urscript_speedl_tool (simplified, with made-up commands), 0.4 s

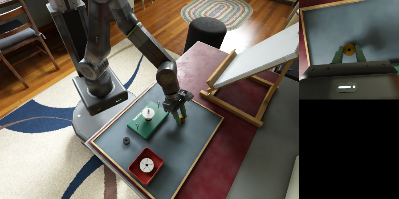R 146 640 395, 34 89 -31, -67 0 -74, 34. Camera 670, 1 79 61, 100 -1 0

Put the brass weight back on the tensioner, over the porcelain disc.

speedl(in_tool([-0.005, 0.076, -0.166, -0.09, 0.00, 0.16]), a=5)
rq_move(193)
